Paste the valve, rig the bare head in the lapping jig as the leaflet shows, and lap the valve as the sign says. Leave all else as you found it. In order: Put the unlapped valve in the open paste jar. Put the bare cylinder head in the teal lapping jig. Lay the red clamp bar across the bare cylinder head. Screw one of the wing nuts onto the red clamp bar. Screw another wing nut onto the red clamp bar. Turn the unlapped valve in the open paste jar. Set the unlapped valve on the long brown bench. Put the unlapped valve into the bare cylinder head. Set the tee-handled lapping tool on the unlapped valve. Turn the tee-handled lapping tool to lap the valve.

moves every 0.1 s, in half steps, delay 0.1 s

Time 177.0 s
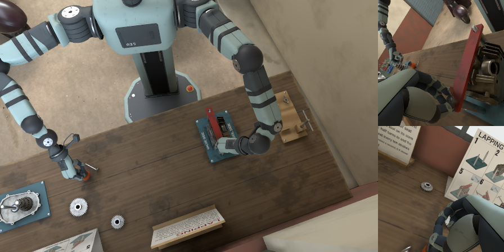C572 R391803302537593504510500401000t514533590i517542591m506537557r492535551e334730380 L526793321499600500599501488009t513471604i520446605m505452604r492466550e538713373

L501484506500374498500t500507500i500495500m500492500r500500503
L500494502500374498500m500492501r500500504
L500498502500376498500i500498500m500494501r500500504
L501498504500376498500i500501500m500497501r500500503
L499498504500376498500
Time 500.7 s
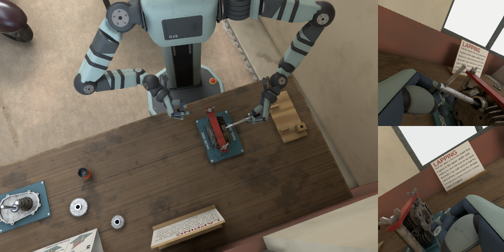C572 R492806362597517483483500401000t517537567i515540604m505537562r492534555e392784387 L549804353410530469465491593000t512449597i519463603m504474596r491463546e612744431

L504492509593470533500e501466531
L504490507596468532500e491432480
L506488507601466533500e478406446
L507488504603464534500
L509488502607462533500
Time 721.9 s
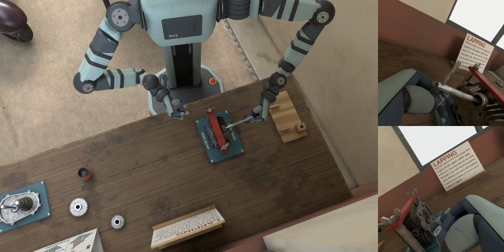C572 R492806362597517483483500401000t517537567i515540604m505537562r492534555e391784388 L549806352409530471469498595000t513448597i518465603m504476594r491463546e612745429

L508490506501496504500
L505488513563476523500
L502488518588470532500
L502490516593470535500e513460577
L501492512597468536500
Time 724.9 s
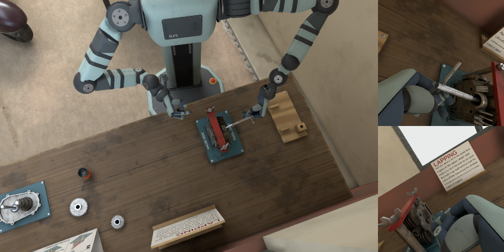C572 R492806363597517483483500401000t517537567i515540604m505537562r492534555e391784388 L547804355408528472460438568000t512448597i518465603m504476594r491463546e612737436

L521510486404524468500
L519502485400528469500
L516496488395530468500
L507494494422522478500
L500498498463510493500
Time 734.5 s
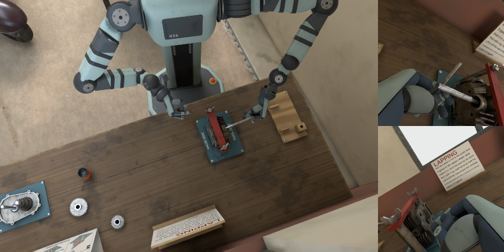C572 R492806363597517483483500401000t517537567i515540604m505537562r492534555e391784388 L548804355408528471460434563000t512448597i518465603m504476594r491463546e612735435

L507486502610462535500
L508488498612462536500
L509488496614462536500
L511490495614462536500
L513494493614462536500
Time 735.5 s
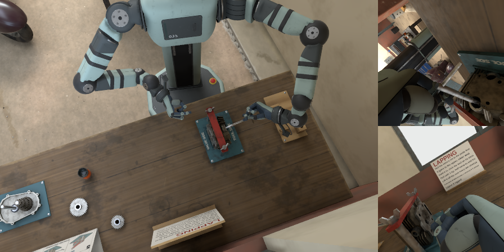C572 R492806362597517483483500401000t517537567i515540604m505537562r492534555e391785388 L546797351409528470523475406000t512448597i518465603m504476594r491463547e598734402

L503502528401528467500
L507510529390532463500
L512516524388534462500e520452565
L513520519390534461500e528476573
L516524515389534459500e533502574
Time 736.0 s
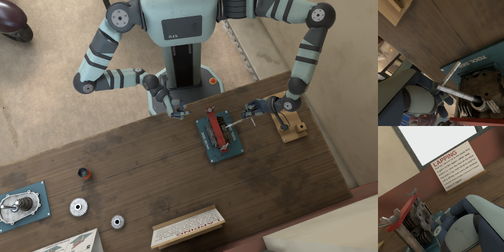C572 R492806362597516483483500401000t517537567i515540604m505537562r492534555e391785388 L545798355409527470494417445000t512448597i518465603m504476594r491463547e602721413

L517524510390532461500e537528575
L520524505390532463500e539556575
L521524501392532463500e540578579
L520522497394530464500e532592572
L521520493397528466500e520586549
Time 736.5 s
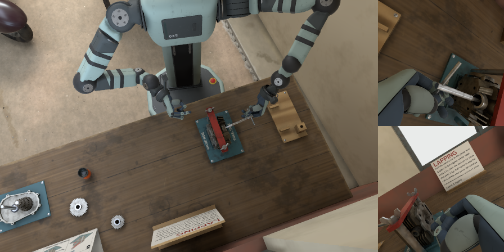C572 R492806363597517483483500401000t517537567i515540604m505537562r492534555e391785388 L547803356408528471462418543000t512448597i518465602m504476594r491463546e611729432

L520516489401526467500e508566508
L521512486404524468500
L521508486402526469500
L519500487395530468500
L514494490402528471500
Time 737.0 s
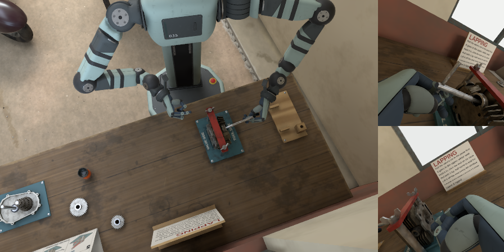C572 R492806363597517483483500401000t517537567i515540604m505537562r492534555e391784388 L549806352409530471468494595000t513448597i518465603m504476594r491463546e612744430

L512494499438516484500
L509494504
L510494506494500501500
hold
hold
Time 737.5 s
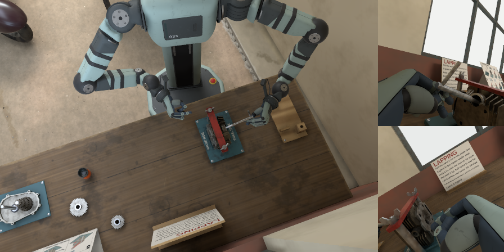C572 R492806362597517483483500401000t517537567i515540604m505537562r492534555e391785388 L549805351409529470484540590000t513448597i518464603m504476594r491463546e608753419

L508494506536486514500
L505492513575474527500
L502490518593470533500
Re498498499 L502490516595470534500e517456586
L501490512595468534500
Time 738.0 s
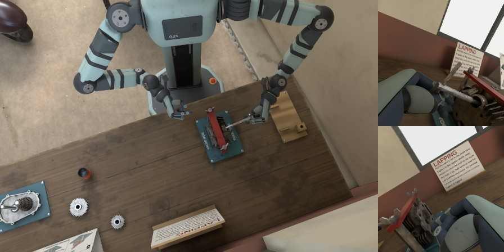C572 R492806363597517483483500401000t517537567i515540604m505537562r492534555e391785388 L549805353409529470466489593000t513448597i518464603m504476594r491463546e612742434

L502490510599468535500
L502490508604466536500
L503488505607466533500
L505486503607464533500
L506486501610462535500
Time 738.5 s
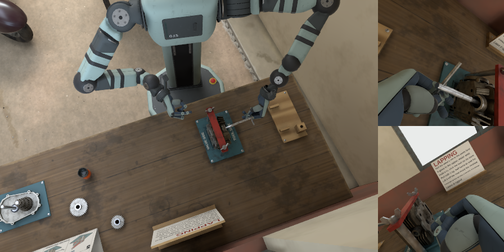C572 R492806362597517483483500401000t517537567i515540604m505537562r492534555e391785388 L547802355408528471463414535000t512448597i518465603m504476594r491463546e608725427

L508488498612462536500
L509490496614462536500
L511492495614462536500
L513494493614462536500
L513496493614462538500
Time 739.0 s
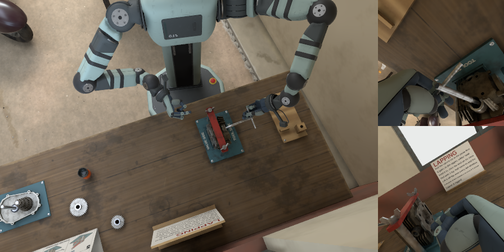C572 R492806362597517483483500401000t517537567i515540604m505537562r492534555e391785388 L546798354409528470496421438000t512448597i518465602m504476594r491463547e600723409

L513496493614462538500
L512496497594468530500
L509496510517492504500
L503498522439518480500
L503504528399530465500
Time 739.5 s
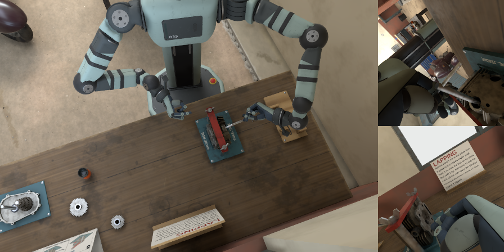C572 R492807362597517483483500401000t517537567i515540604m505537562r492534555e391785388 L546797351409528470524475406000t512448597i518465603m504476594r491463546e599734403

L509512527390534461500
L512516522388534462500e520456565
L515520519390534461500e528482571
L516524515390534461500e535508576
L519526510390532461500e537534573
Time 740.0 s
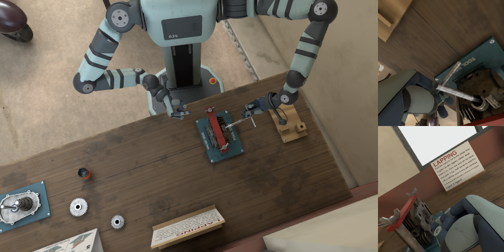C572 R492806362597516484483500401000t517537567i515540604m505537562r492534555e391785388 L545799356409527470483407467000t512448597i518465602m504476594r491463547e603720418

L520524505390532463500e539562575
L518524500392530463500e537586573
L519522495396530464500e528594565
L520518491399528465500
L522516488401526467500
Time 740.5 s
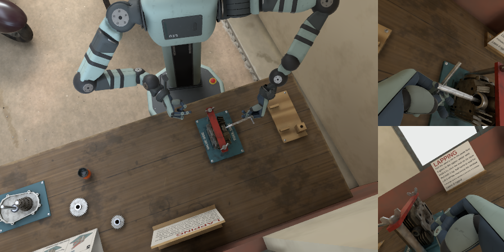C572 R492806363597517484483500401000t517537567i515540604m505537562r492534555e391785388 L547804356408528471460433562000t512448597i518465602m504476594r491463546e612735435

L521512486404526468500
L519506487402528469500
L517498487395530468500
L513492495425520479500
L508490506499496504500
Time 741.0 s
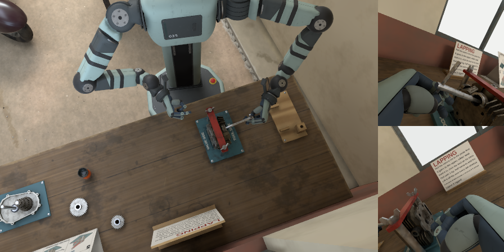C572 R492806362597517483483500401000t517537567i515540604m505537562r492534555e391785388 L549806351409530471475517595000t513448597i518465603m504476594r491463546e610748424

L505488513564476525500
L502488518589470534500
L502490516593470533500e513460577
L503492512597468534500
L502490508601466535500
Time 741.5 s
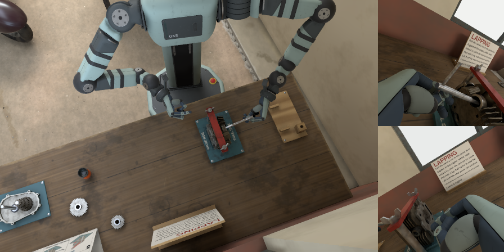C572 R492806363597517483483500401000t517537567i515540604m505537562r492534555e391784388 L548804354409529471461464585000t512448597i518464603m504476594r491463546e613740437

L504490507606466536500
L505486505608464535500
L507486502609464533500
L508486500610462535500
L510488498612462536500
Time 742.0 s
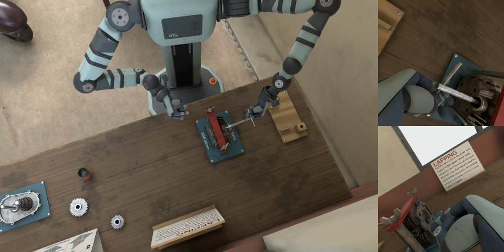C572 R492806362597517483483500401000t517537567i515540604m505537562r492534555e391784388 L547802355409528471466407517000t512448597i518465603m504476594r491463546e608724426

L511490495614462536500
L511492493614462536500
L513496493614462536500
L513496493614462536500
L513496493614462536500
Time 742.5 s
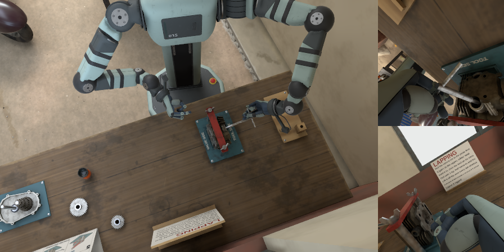C572 R492806362597517483483500401000t517537567i515540604m505537562r492534555e391784388 L546798353409528470504434425000t512448597i518465602m504476594r491463547e599724407

L511496501567478521500
L506498515482504494500
L502500526417524473500
L505506530392530465500
L511514526390532461500
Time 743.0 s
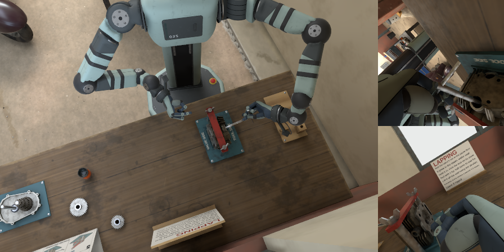C572 R492806362597517483483500401000t517537567i515540604m505537562r492534555e391784388 L546797353409528470514452413000t512448597i518465603m504476594r491463546e599728405

L514520521390534461500e524466570
L516522517390534461500e528492573
L517524512388534462500e535518576
L518524508390532461500e540544577
L519524503392530463500e540572577
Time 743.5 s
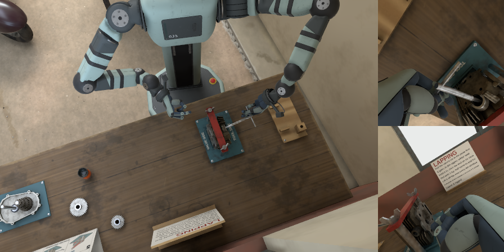C572 R492806362597516483483500401000t517537567i515540604m505537562r492534555e391785388 L546801356408527471470405506000t512448597i518465602m504476594r491463547e608724427

L520524497394530464500e534592572
L521520493396530464500
L520518491399528465500
L522514488402526469500
L521510486404526470500
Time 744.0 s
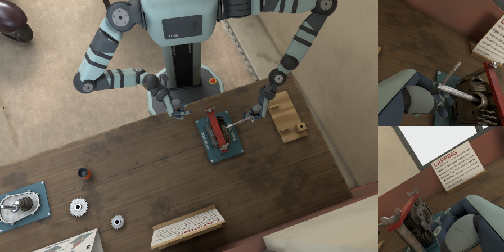C572 R492806363597517483483500401000t517537567i515540604m505537562r492534555e391785388 L548805354409529472462462584000t513448597i518465603m504476594r491463546e613741435

L519502485399528467500
L516496488395530468500
L507496494422522478500
L500498498463508493500
L492498500
